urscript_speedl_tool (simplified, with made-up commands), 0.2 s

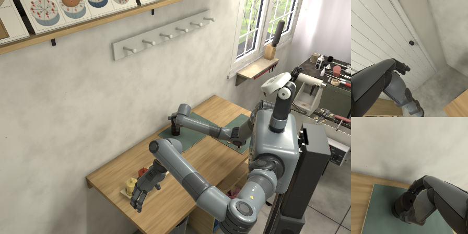R 23 1222 1531, -1 100 0, -27 0 96, 51, tips 16 13 123, 27 80 125, 6 80 124, -14 43 56. L -95 938 747, 0 100 1, 74 0 67, 96, tips 17 13 122, 29 -106 123, 6 -107 125, -18 -107 121. Camera 2169, 1 60 80, 100 -2 0

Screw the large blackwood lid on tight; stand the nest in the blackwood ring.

right: speedl(in_tool([0.006, -0.002, -0.002, -0.01, 0.06, 2.13]), a=5)
right: rq_move(159)
right: set_thumb([0.000, 0.000, 0.000])
right: set_index([0.000, 0.000, 0.000])
right: set_middle([0.000, 0.000, 0.000])
right: set_ring([0.000, 0.000, 0.000])
left: speedl(in_tool([-0.003, 0.000, 0.002, 0.00, 0.00, 0.00]), a=5)
left: rq_move(0)
left: set_thumb([0.000, 0.000, 0.000])
left: set_index([0.000, 0.000, 0.000])
left: set_middle([0.000, 0.000, 0.000])
left: set_ring([0.000, 0.000, 0.000])
